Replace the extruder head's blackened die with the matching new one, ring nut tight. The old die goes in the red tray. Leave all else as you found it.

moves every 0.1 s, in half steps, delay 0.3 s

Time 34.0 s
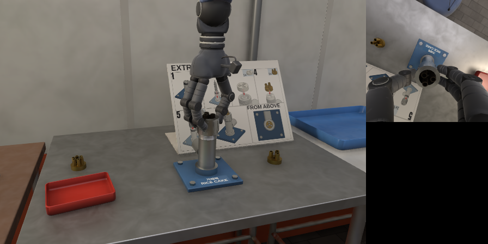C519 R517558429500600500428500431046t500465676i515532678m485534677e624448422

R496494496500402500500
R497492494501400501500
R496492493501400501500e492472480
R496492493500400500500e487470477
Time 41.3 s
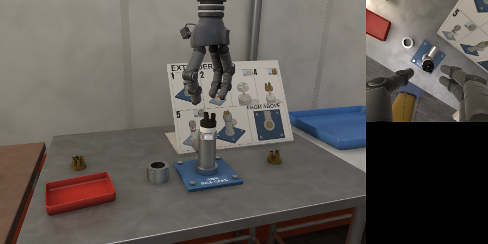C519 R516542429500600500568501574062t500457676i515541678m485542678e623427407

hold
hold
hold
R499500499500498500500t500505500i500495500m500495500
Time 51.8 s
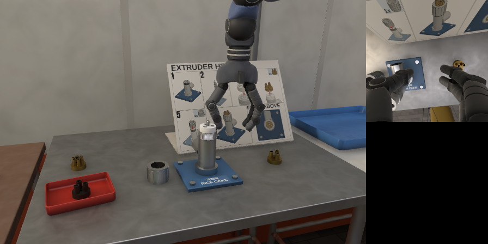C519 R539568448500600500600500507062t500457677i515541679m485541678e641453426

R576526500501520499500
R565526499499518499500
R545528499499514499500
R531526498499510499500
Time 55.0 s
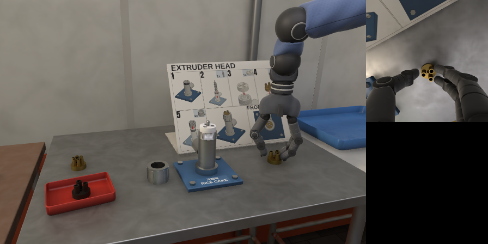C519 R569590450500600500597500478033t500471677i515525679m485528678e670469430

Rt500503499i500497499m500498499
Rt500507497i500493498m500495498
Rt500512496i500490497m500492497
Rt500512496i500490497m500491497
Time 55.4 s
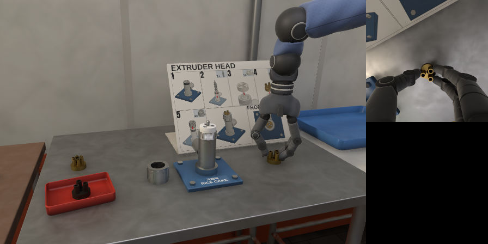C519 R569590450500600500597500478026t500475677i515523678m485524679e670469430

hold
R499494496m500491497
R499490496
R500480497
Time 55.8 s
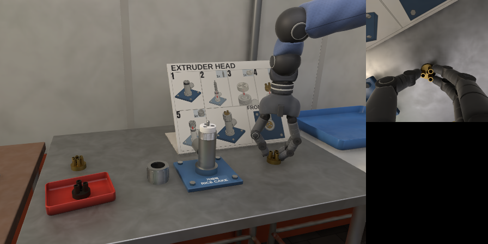C519 R569590450500600500597500478024t500476676i515521678m485523678e670469430

R497462497500504500500e502484493
R493446496500508500500e499476490
R479428489500516500500e490470490
R465416483500522500500e478466491
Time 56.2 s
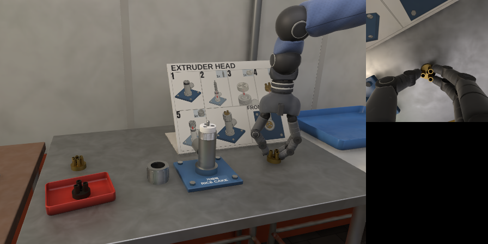C519 R569588450500600500597500478024t500476676i515521678m485523678e670468430

R451410477499526499500e464462490
R443408474499530499500e448442480
R434410471500532500500e439428473
R430410470500530500500e437438474
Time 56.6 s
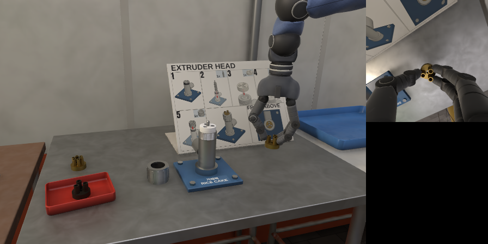C519 R564575448499600500594501467024t500476676i515521678m485523678e668461427

R427418467499530499500e433440472
R425424467500530500500e429438465
R419426464500530500500e427450469
R416436463500530500500e423456468
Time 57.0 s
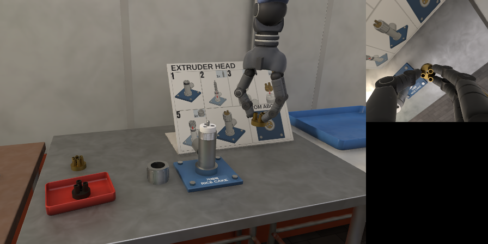C519 R551556443500600500584500447024t500476676i515521678m485523678e657447422

R412454462500528500500e418458468
R411472460500528500500e419476478
R422496464499524501500e429502495
R437516471499520501500
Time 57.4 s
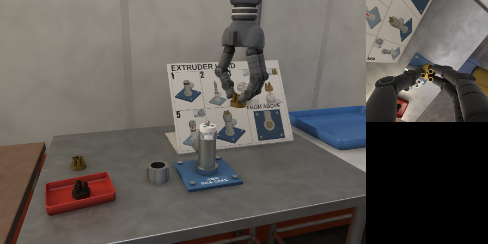C519 R534541436500600500570500429024t500476676i515521678m485523678e641435414

R457524480501516501500
R474528486501512501500
R489522491499508501500
R497514494
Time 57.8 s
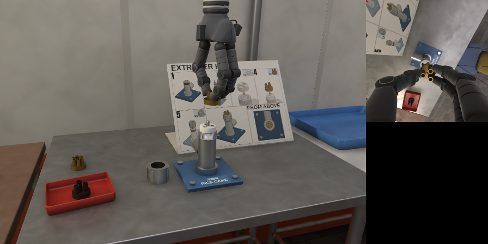C519 R517540429500600500556499417024t500476676i515521678m485523678e625432411

R499504496
hold
hold
hold
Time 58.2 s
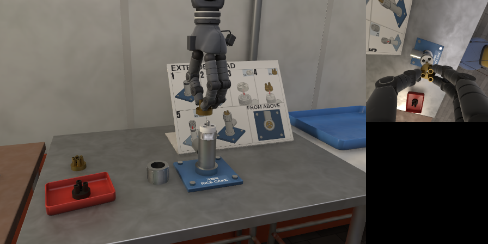C519 R514545427500600499550499414024t500476676i515521678m485523678e622436413

hold
R501498499500504500500
R504500502500512500500
R507502504503516500500
R507502504503518500500
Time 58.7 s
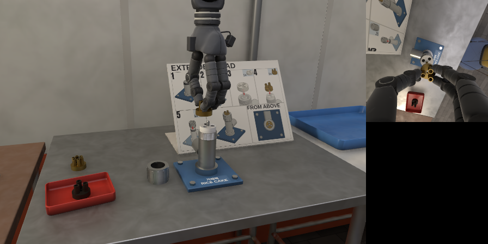C519 R514545427500600499550499414024t500476676i515521678m485523678e622436413

R508502503500520500500
R507504502500518500500
R506506503500514500500
R504506502500510500500
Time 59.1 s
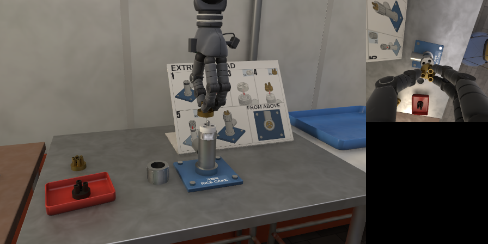C519 R515547428500600500539500408024t500476676i515521678m485523678e623437415

R504506502500510500500
R503508500
R500508497
R500508497e493504501
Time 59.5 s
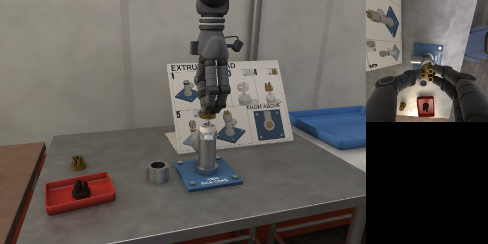C519 R517548430500600500530500405024t500476676i515521678m485523678e624440416

R500506497
R500506497
R500508497i500492498m500490497
R499508499
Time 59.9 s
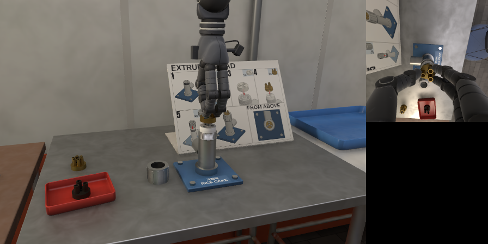C519 R517551430500600500528500404024t500476676i515521678m485523678e624441417

R499508499
R500506497
R500502497
R499500496
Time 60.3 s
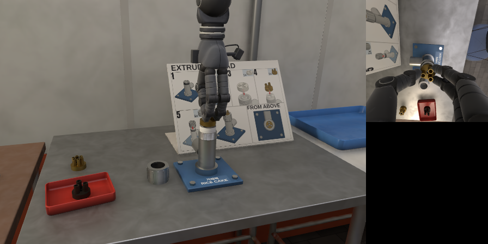C519 R517553430500600500528500404024t500476676i515521678m485523678e624442418

hold
R500496497
hold
hold
hold
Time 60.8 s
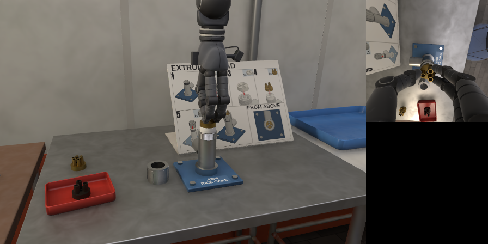C519 R517554430500600500528500404024t500476676i515521678m485523678e624442418

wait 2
R499494496t500509497i500494499m500493498
Rt500504499i500498499m500497499
Rt500499500i500501500m500501500
R499494499t500498500i500502500m500502500
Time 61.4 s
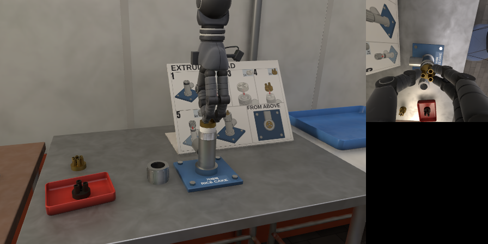C519 R517554430500600500528500404024t500476676i515521678m485523678e624442418

R499484499t500497500i500503500m500503500
R500472497501498499500t500496500i500504500m500504500
R499458496501488499500t500489500i500512500m500510500
R493446496500476500500t500482500i500519500m500518500
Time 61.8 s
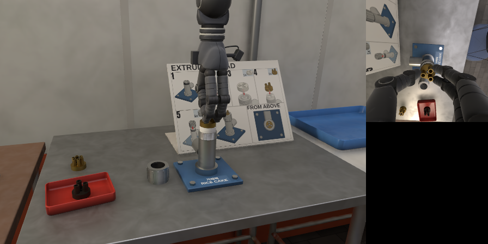C519 R517554430500600500528500404027t500474677i515523678m485525678e624442418

R476440492500458500500t500476500i500525500m500524500
R459440489501442499500t500481500i500521500m500520500e459460462
R440450483501434499500e438462457
R428468479500434500500i500506499e426474459
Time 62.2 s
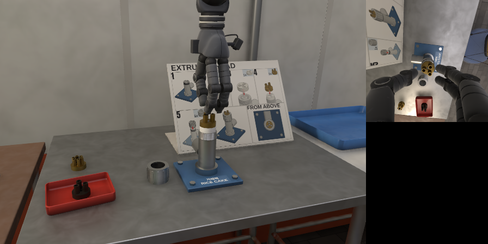C519 R516546430500600500537500407047t500464677i515533679m485534678e624438415

R423488482500434500500
R423504482500434500500
R434530482501432501500
R444552484501432501500
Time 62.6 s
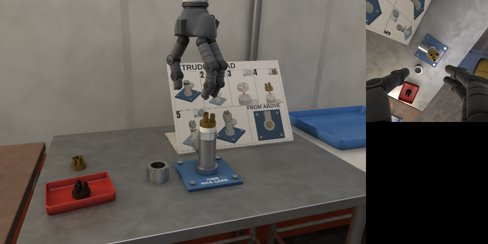C519 R505536427500600500574500433085t500446677i515553679m485553678e612430406

R459566489501434501500
R469574491501434501500
R480578494501432501500e466522502
R488580493501432501500e473534515
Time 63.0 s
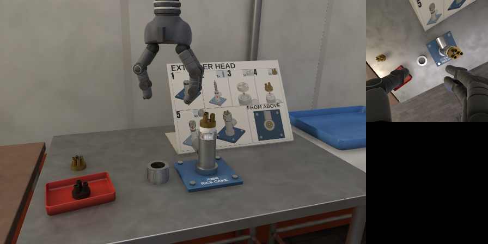C519 R490542424501600500597499477086t500445677i515554678m485554678e597430401

R492578494501436501500e481548529
R494574497500440503500e488556536
R497566497501448501500e489554535
R499554496501456501500
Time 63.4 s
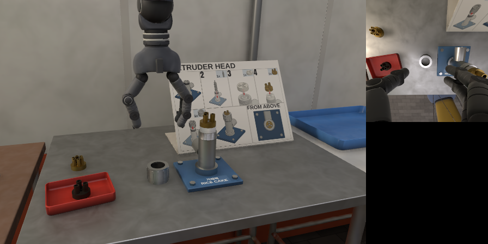C519 R485559423501600500596499528086t500445677i515554678m485554678e589435401

R499542496500464500500
R500532497500474500500e491530514
R499520499501486501500e498534521
R501514499e501532521
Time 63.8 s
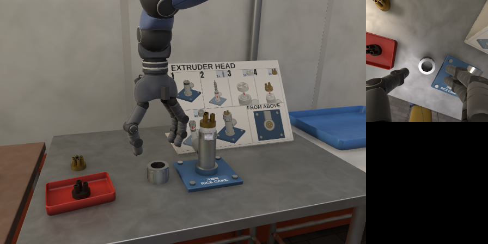C519 R484573423500600500578500563086t500445677i515554678m485554678e587444407

R500506497
R499500496
hold
hold
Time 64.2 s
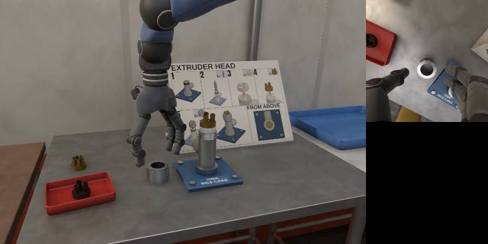C519 R484579423500600500569500572086t500445677i515554678m485554678e587449410

hold
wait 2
R499502496t500505500i500495500m500495500
R499508496
R497518494i500495500
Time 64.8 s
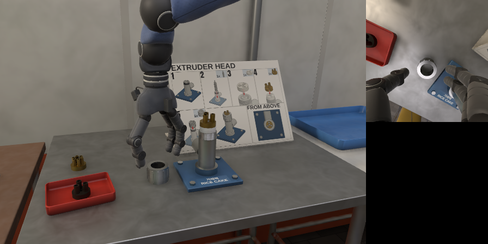C519 R484580423500600500569500572086t500445677i515554678m485554678e587450410

R497524494t500505500i500495500m500495500
R499528496t500505500i500495500m500495500
R499526499t500505500i500495500m500495500
R499522499500500500500t500505500i500495500m500495500
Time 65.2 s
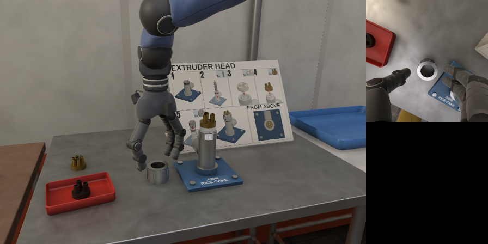C519 R484583422500600501569500572077t500450677i515549678m485549678e586451410

R500516497t500505500i500495500m500495500
R500510497t500505500i500495500m500495500
R500506497t500505500i500495500m500495500
Rt500505500i500495500m500494500
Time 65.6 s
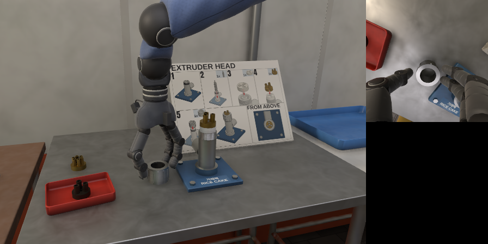C519 R484588422500600500569500572065t500456677i515544678m485544678e585455412

Rt500505500i500495500m500494500
Rt500506500i500495500m500494500
Rt500506500i500495500m500499500
Rt500501499i500495500
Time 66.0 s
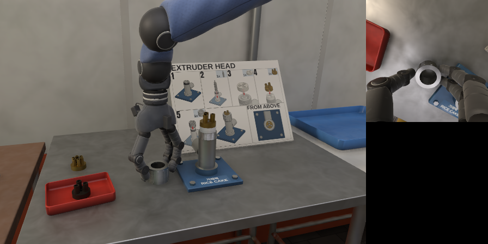C519 R484590422500600500569500572054t500461677i515538678m485538679e584456412

Rt500511497i500492499m500490498
Rt500522493i500484496m500481495
Rt500532488i500477493m500474492
R500496497
R500490497i500477493
R500480497m500475492
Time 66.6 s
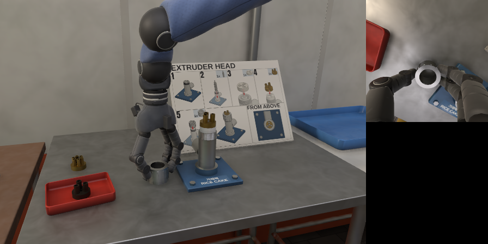C519 R484590422500600500569500572046t500466676i515534678m485534678e584456412

R500464497500496500500
R500450497500490500500
R501430499500482500500
R501414499500476500500
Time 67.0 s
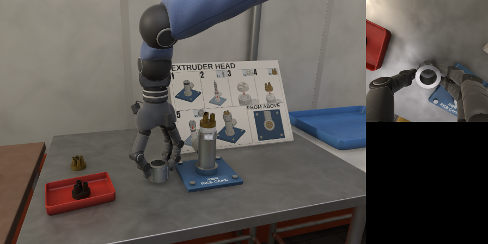C519 R484588422500600500569500572045t500467676i515534678m485534678e585455412

R506402500500472500500
R511398500499468499500
R518396502499468499500
R527398502500468500500
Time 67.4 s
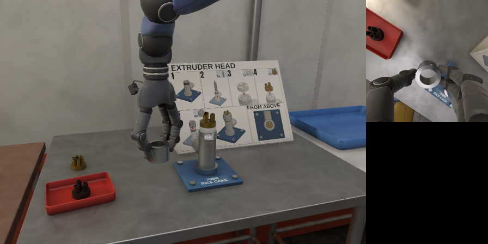C519 R484573422500600500558500582045t500467676i515534678m485534678e588446408

R539404504500468500500
R551414507500468500500
R567430513501468499500e556446475
R582448514500468497500e564454481
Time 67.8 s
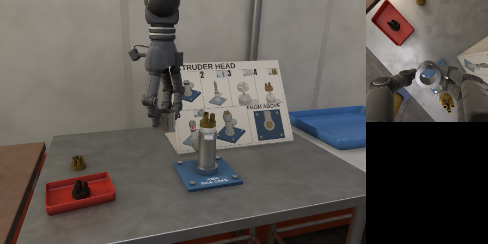C519 R489551423499600500536500593045t500467676i515534678m485534678e595432401

R590470514499468499500e571468494
R584494514499472499500
R562520510500476500500
R538540505501480499500
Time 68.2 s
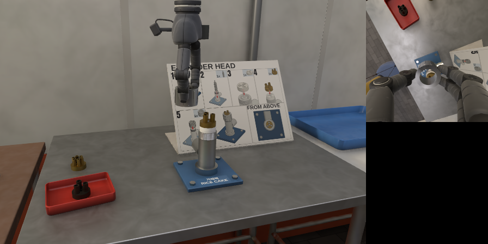C519 R505538426500600500513500599045t500467676i515534678m485534678e608420396

R516544499500488497500
R502538496
R499526496500500500500
R500512497
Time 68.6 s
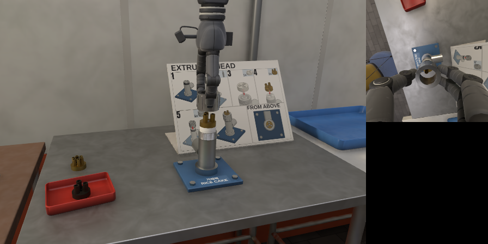C519 R517544429500600500496500600045t500467676i515534678m485534678e620419398

hold
hold
hold
hold
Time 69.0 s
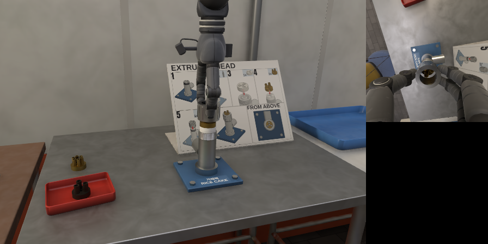C519 R517550429500600499495501600045t500467676i515534678m485534678e619421400

hold
hold
R500500497
R499504496
R499506496503500500500
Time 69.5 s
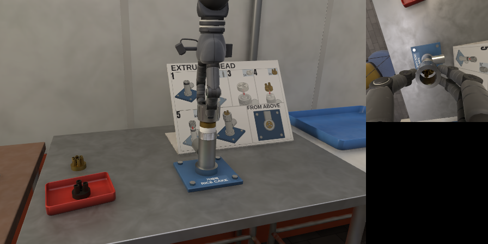C519 R517550429500600500495500600045t500467676i515534678m485534678e619421400

R496506496504500502500t500530489i500476492
R499508496
R499508496
R500508497
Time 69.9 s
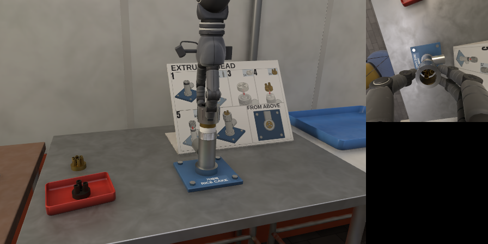C519 R517551429500600501495499600045t500467676i515534678m485534678e619422401

R499508499
R500508497
R500506497
R500506497
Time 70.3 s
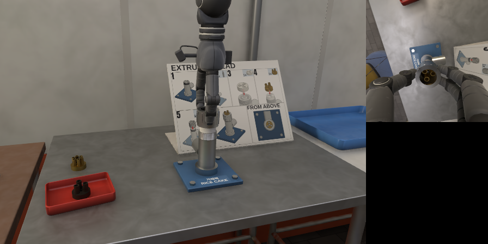C519 R517554428499600501495499600045t500467676i515534678m485534678e618423402

R499506496
R499508496
R499508499
R499508499
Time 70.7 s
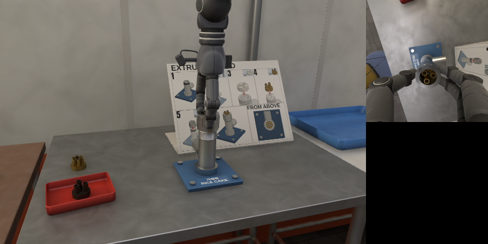C519 R517556428499600501495499600045t500467676i515534678m485534678e618424403

R500496497
hold
hold
hold
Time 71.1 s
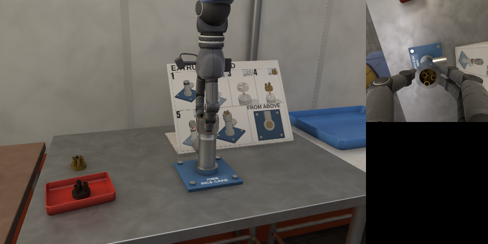C519 R516558428499600501495499600045t500466676i515534678m485534678e617425404

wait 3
R500498497500502500500
R499498499499516499500
R499498499497534500500
R497498497497562500500e509538536
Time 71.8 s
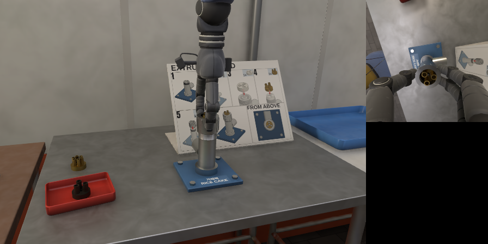C519 R517558428499600501495499600045t500466676i515534678m485534678e618425404

R499496496499588499500
R497496497499600499500
R497496497500602500500
R499494496500604500500
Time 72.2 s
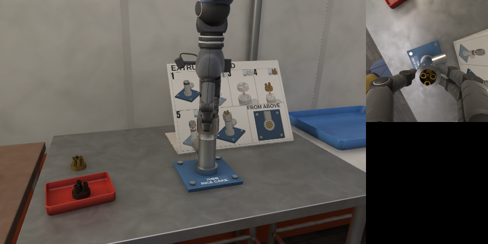C519 R516558429500600500521500598045t500467676i515534678m485534678e619429407

R499494496500604500500e506534524
R499494496500600500500
R499494496500600500500e505532523
R500494494499600501500
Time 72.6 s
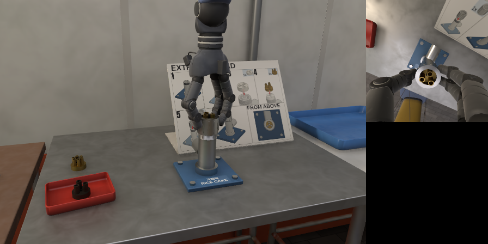C519 R516558429500600500583500556045t500467676i515534678m485534678e621437414

R500494494499598501500e505530520
R500496494500598500500
R500494494500598500500
R500494494499598501500e502530517
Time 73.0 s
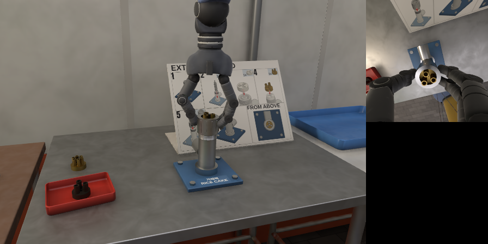C519 R516558429500600500599500485045t500466676i515534678m485534678e623443418

R500496494499598501500
R499494493499596499500
R499496493499596499500e497526514
R499496493500598500500
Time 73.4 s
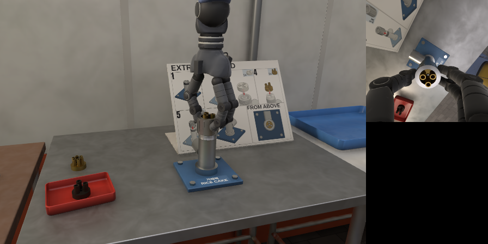C519 R517559430500600500563500423045t500466676i515533677m485534678e624449422

R499494493500596500500e502524514
R499496493499596501500
R499496493499596501500e501524513
R499494493499592501500e497510503
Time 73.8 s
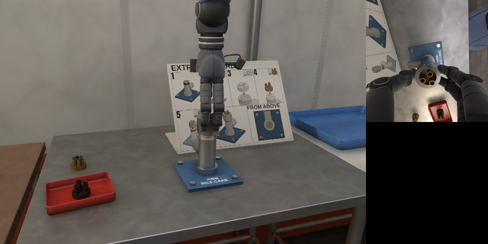C519 R517559430500600500495500400045t500466676i515533677m485534678e624454425

R497494491499590499500e496506501
R496496493499588501500e497508503
R497496494499588501500e499490496
R499494493499592501500e497494497
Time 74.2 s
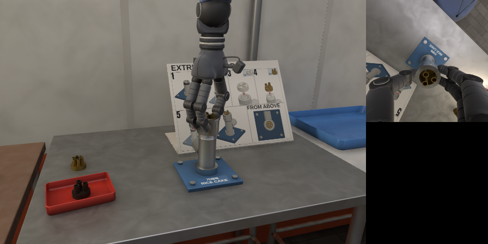C519 R517559430500600500432500427045t500466676i515533677m485534678e625457426

R496496493500594500500
R497496494499594501500e501522510
R497494494499592501500e501496499
R497494494500592500500e500492497
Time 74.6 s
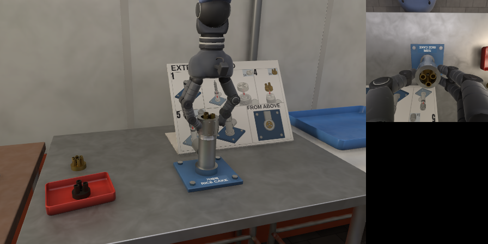C519 R517559429501600500401501486045t500466676i515533677m485534678e624456426

R497496494501594501500
R497496494500588503500e504520510
R497494494499556501500
R497494494500522500500
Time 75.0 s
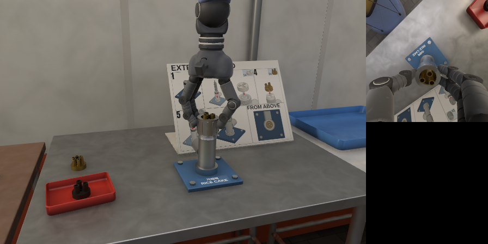C519 R517559429501600500415501553045t500466676i515533677m485534678e624456426

hold
hold
R499494496501494501500t500523493i500482495m500481495e500494497
R499492496500490500500t500508498i500494499m500493499e500484492
